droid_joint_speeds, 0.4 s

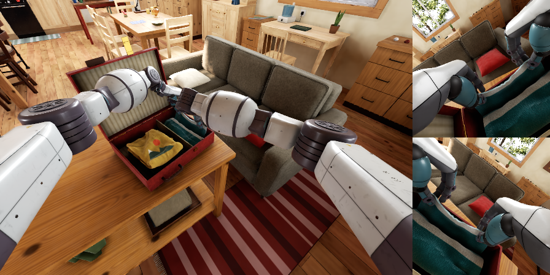R joints 90 14 -81 74 29 -88 97, 875 20 864, 6 2 -100, 82 -58 4, 7, tips 22 48 154, 30 78 155, 6 75 155. L joints 98 20 -84 35 112 -51 -49, 986 142 868, -1 -6 -100, -63 78 -4, 6, tips 21 -51 153, 30 -80 155, 6 -76 155. Torso joints 484. Base. Head 0 45. Camera 195 0 1450, 71 0 -71, 0 -100 0

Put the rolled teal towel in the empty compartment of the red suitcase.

[0.01, 0.00, 0.01, 0.01, 0.01, -0.01, -0.01, 1.00, 0.000, 0.007, -0.002, 0.000, -0.003, 0.000, 0.000, 0.000, 0.000, 0.00, 0.00, 0.00, -0.01, 0.00, 0.00, 0.00, 1.00, 0.000, -0.006, -0.002, 0.000, 0.003, 0.000, 0.000, 0.004, -0.001, 0.000, 0.000, 0.000, 0.000, 0.00, 0.00]
